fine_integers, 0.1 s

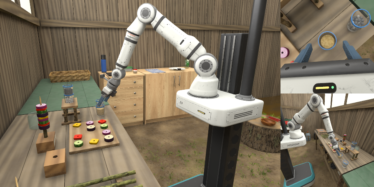R 505 -414 94, 39 -36 -85, -68 -73 0, 82. Base. Camera 798 739 483, -42 -86 -27, -90 44 0
50520,-41365,9443,26470,-10425,7548,8190,0,0,0

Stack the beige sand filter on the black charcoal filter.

50321,-41435,9142,26474,-10421,7520,8190,16,0,0
